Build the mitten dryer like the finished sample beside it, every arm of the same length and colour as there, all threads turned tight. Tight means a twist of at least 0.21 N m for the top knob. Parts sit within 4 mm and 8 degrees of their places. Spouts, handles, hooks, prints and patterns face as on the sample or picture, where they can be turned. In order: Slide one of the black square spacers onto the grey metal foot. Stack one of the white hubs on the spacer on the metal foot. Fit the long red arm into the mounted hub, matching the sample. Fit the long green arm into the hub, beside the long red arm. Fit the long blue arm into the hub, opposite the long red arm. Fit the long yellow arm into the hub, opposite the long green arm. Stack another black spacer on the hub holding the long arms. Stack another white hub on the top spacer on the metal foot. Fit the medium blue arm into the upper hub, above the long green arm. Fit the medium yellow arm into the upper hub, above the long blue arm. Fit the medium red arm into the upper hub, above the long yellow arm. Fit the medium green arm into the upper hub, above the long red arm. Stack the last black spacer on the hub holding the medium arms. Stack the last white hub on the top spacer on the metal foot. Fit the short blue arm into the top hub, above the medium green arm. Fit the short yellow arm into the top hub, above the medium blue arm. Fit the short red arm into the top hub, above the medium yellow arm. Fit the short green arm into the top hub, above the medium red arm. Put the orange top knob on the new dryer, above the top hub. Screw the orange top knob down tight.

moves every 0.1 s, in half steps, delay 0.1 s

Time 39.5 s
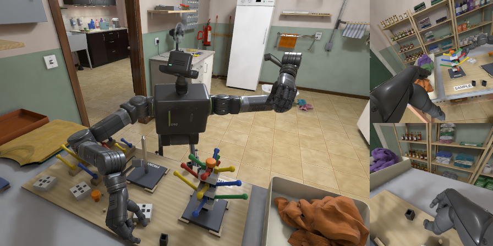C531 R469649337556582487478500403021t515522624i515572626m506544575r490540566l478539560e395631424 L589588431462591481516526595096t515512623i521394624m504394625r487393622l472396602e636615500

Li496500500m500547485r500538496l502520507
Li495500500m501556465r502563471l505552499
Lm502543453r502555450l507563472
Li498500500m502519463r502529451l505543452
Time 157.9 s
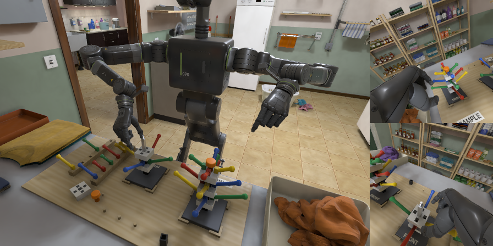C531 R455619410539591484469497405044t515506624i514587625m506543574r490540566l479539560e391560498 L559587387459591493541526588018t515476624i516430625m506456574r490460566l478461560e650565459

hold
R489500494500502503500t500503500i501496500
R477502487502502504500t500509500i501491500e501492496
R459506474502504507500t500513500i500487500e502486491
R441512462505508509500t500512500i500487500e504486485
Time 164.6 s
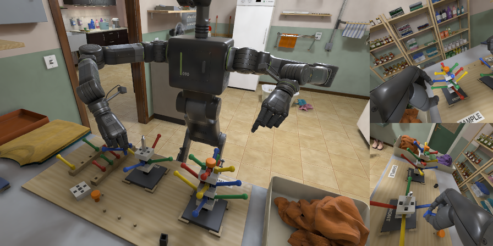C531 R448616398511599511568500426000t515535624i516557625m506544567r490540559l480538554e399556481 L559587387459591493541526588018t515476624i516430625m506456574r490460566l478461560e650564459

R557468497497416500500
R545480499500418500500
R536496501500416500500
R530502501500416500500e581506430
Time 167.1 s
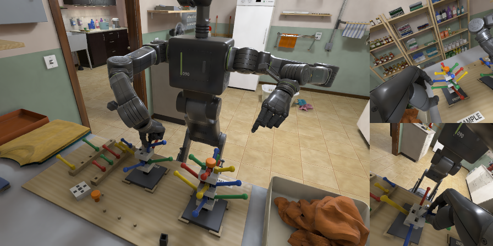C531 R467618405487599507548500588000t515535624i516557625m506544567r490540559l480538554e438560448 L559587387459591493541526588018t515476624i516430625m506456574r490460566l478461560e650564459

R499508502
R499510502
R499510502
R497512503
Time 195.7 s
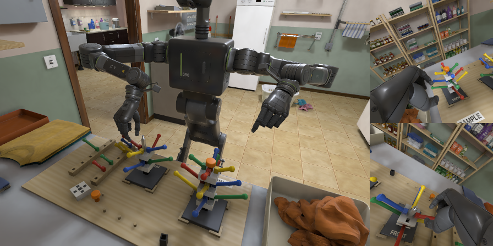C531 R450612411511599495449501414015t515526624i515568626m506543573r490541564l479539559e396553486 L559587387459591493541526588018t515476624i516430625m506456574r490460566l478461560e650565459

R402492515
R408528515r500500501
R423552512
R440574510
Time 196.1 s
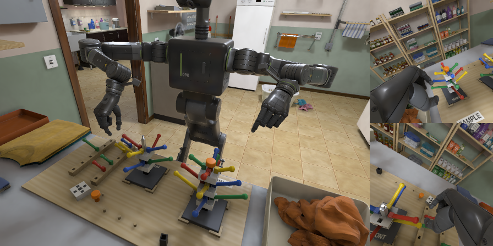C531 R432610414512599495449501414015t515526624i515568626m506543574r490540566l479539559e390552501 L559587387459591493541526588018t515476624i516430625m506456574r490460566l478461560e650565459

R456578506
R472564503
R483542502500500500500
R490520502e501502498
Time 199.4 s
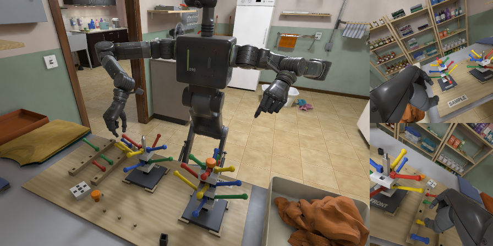C531 R431627438512599495449501414015t515526624i515568626m506543574r490540566l479539559e398559528 L569587411459591492540526588018t515476624i516430625m506456574r490460566l478461560e659565483

hold
R487504503t500499500
R472510506498500499500
R447520511498498499500
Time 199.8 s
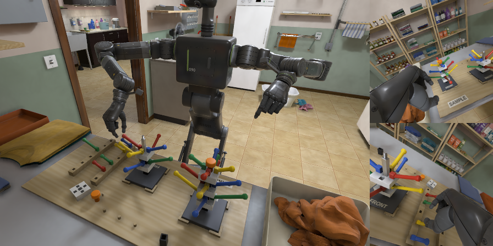C531 R430628438512599495449502414015t515526624i515568626m506543574r490540566l479539559e398560528 L568587410459591492540526588018t515476624i516430625m506456574r490460566l478461560e659565483

R426528514497498497500
R405536518497496497500
R397542518495496496500
R401546517e497504532
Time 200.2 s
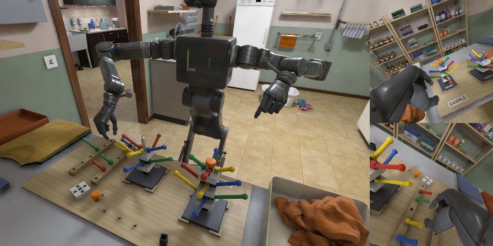C531 R417633440513599494451501413015t515525624i515568626m506543574r490540566l479539559e396561536 L568587410459591492540526588018t515476624i516430625m506456574r490460566l478461560e659565483

R418546515497498497500e499504517
R443542510e500506503
R468540505
R487528500
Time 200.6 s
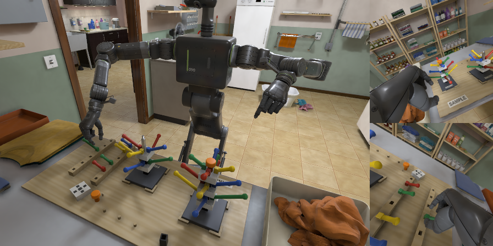C531 R399643443515598492453501412016t515525624i515568626m506543574r490540566l479539559e396563540 L568587410459591492540526588018t515476624i516430625m506456574r490460566l478461560e659565483

R496520502500500500500
R500508500
hold
hold
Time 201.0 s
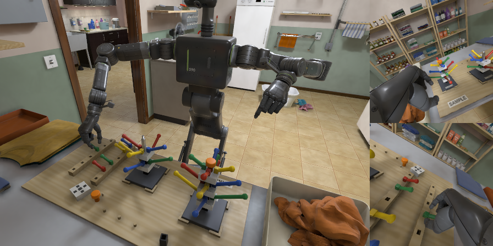C531 R398647443515598492453500412016t515525624i515568626m506543574r490540566l479539559e396564539 L568587410459591492540526588018t515476624i516430625m506456574r490460566l478461560e659565483

hold
R500502500t500504500i500494500
R500508500501500498500
R498514499t500504500i500494499
R500518497500500497500t500504500i500493499
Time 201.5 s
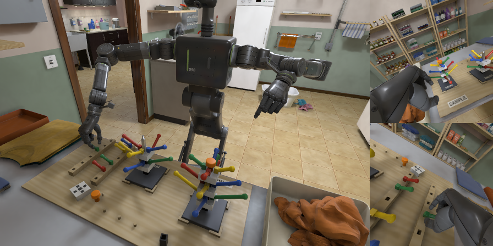C531 R398648443516598492453501412011t515528624i515564626m506543574r490540566l479539559e396565538 L568587410459591492540526588018t515476624i516430625m506456574r490460566l478461560e659565483

R498516499t500504500
R500512500501500498500i500496500
Rt500504500i500501500
Rt501505499i501494499
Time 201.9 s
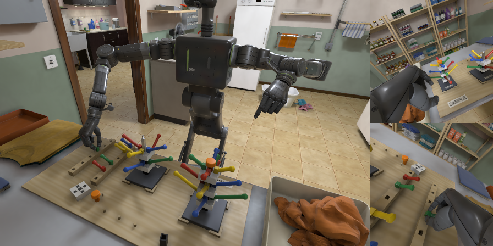C531 R398651443517598493453502412004t515532624i516559625m506543574r490540566l479539559e397566537 L568587410459591492540526588018t515476624i516430625m506456574r490460566l478461560e659565483

R499500502t502519493i504479491m500500497r500500498l500500498
Rt504531485i507466482r500500497
Rt505535482i508464478m500500497l501500497
Rt505535482i507463478m500500497r500500497
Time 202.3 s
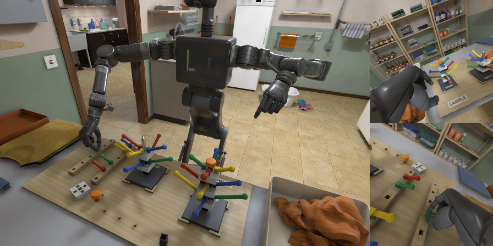C531 R398652443517598493453502412001t515535624i517557625m506543572r490540564l479539558e397566537 L568587410459591492540526588018t515476624i516430625m506456574r490460566l478461560e659565483

Rm500500497r500500497l501501497
Rt505535482m500500497
Rm500500497r500500497l500500498
Rl501498499
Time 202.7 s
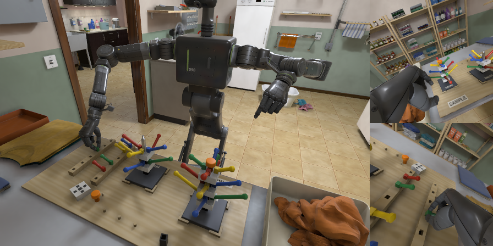C531 R398652443517598493453502412000t515535623i516557625m506544569r491540561l479540555e397566537 L568587410459591492540526588018t515476624i516430625m506456574r490460566l478461560e659565483

hold
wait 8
R500494500
R500488500
R500476500
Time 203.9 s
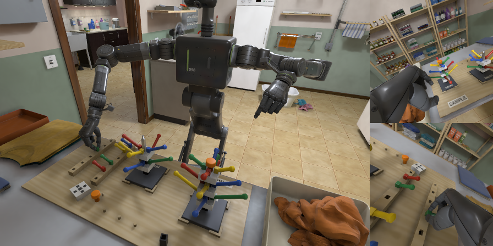C531 R398651443517598493453502412000t515535623i516557625m507544567r491540559l480538554e397566537 L568587410459591492540526588018t515476624i516430625m506456574r490460566l478461560e659565483

R502464501500502500500
R508454499500506500500
R521448497500512500500
R542446490502524501500
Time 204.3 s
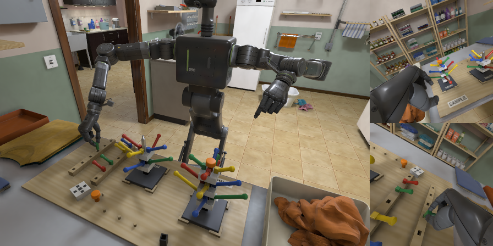C531 R399644443517598492450502413000t515535623i516557625m507544567r491540559l480538554e396564539 L568587410459591492540526588018t515476624i516430625m506456574r490460566l478461560e659565483

R560444484502536501500
R577442478502546501500e504488454
R590440476502554501500
R593440475502558501500
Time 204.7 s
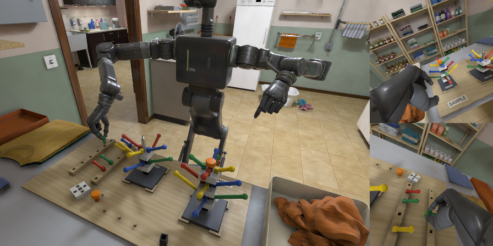C531 R412632440514598489429502430000t515535623i516557625m507544567r491540559l480538554e396562536 L568587410459591492540526588018t515476624i516430625m506456574r490460566l478461560e659565483

R596440475502560501500
R597440476502560501500
R598440475503560503500e554486371
R597442474504560501500e567478371 Le500500500
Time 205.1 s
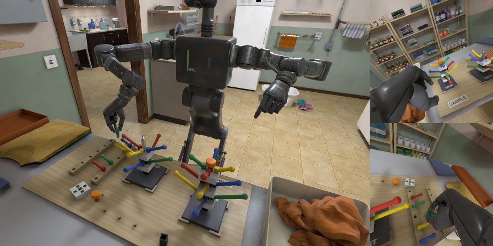C531 R431620435507599484406501466000t515535623i516557625m507544567r491540559l480538554e402561516 L568587410459591492540526588018t515476624i516430625m506456574r490460566l478461560e659565483

R595446472503558500500e580458374
R592462467504558498500e595446382 Le502508501
R590472457503560500500e610442389
R583492447504558501500e621452400
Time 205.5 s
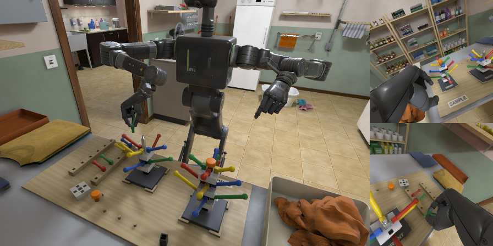C531 R450610428500599485400501507000t515535623i516557625m507544567r491540559l480538554e417553490 L569587410459591492540526588018t515476624i516430625m506456574r490460566l478461560e659565483

R572508441503556500500e625470414
R554522444501546498500e608498436
R537528452500534500500e585518456
R515528466500518500500e556524473
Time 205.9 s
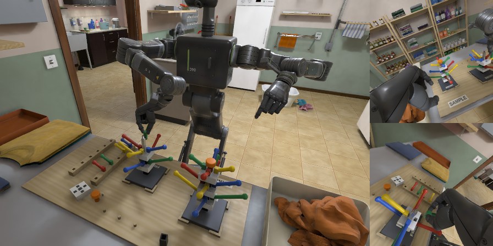C531 R464613417494599488409500542000t515535623i516557625m507544567r491540559l480538554e442547473 L569588410459591492540526588018t515476624i516430625m506456574r490460566l478461560e659565483

R501522477498508499500e530520486
R495514488e509516495
R495510493e508510496
hold
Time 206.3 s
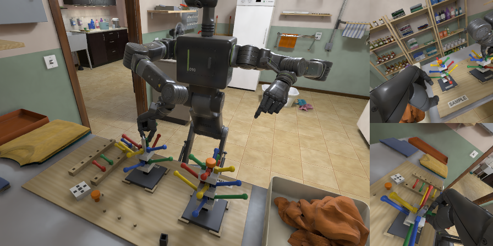C531 R465617412494599488412500547000t515535623i516557625m507544567r491540559l480538554e449551469 L568587410459591492540526588018t515476624i516430625m506456574r490460566l478461560e659565483

hold
hold
R497498503
hold
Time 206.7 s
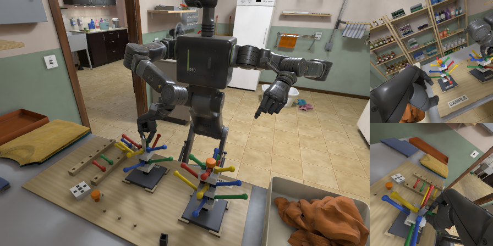C531 R465618412494599488412500547000t515535623i516557625m507544567r491540559l480538554e450552469 L569588410459591492540526588018t515476624i516430625m506456574r490460566l478461560e659565483

R496500505499500502500
R496502507495500503500
R498506509
R498506506
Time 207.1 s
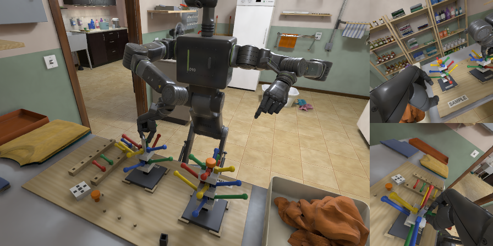C531 R464618412492599486412500547000t515535623i516557625m507544567r491540559l480538554e449552469 L569588410459591492540526588018t515476624i516430625m506456574r490460566l478461560e659565483

R497508503
R499508502
R499510502
R500512503
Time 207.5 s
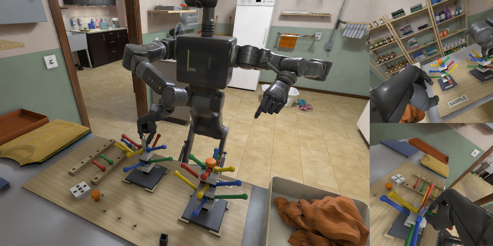C531 R464620412492599485412500547000t515535623i516557625m507544567r491540559l480538554e448553469 L569587410459591492540526588018t515476624i516430625m506456574r490460566l478461560e659565483

R499514502
R499514502
R499516502500500500500
R499518502
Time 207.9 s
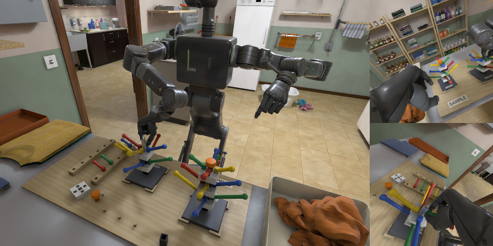C531 R464621413492599485412500547000t515535623i516557625m507544567r491540559l480538554e448554469 L569587410459591492540526588018t515476624i516430625m506456574r490460566l478461560e659565483

R499518502
R497518500
R497518500498502499500
R499518502
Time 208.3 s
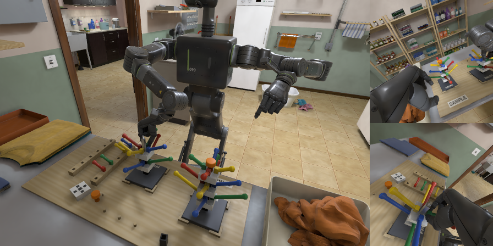C531 R464624413492598485412500547000t515535623i516557625m507544567r491540559l480538554e449555469 L569587410459591492540526588018t515476624i516430625m506456574r490460566l478461560e659565483

R497520500
R497500500
hold
hold
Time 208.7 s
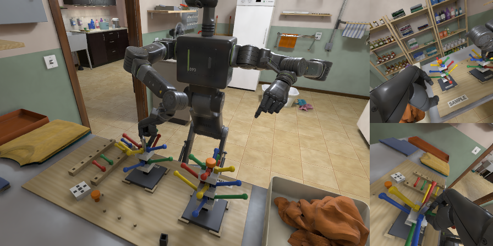C531 R465624413492598484412501548000t515535623i516557625m507544567r491540559l480538554e448556469 L569587410459591492540526588018t515476624i516430625m506456574r490460566l478461560e659565483

hold
hold
hold
hold
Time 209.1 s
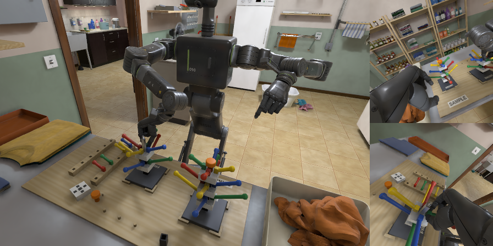C531 R464624413492598484412501548000t515535623i516557625m507544567r491540559l480538554e448555469 L569587410459591492540526588018t515476624i516430625m506456574r490460566l478461560e659565483

R499500502t505532485i507466481l500500501
Rt502515495i503483494l500500501
Rt500499500i500501500l500500499
Rl500500499
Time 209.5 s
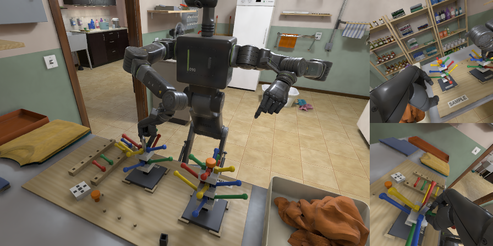C531 R464624413492598484412501548001t515535624i516558625m507544567r491540559l479538554e448555469 L569587410459591492540526588018t515476624i516430625m506456574r490460566l478461560e659565483

Rt500499500i500502500
Rt500499500i499502500
R499496502t500497500i499503500
R499490504t500493500i499508499m500500502r500500502l501500502
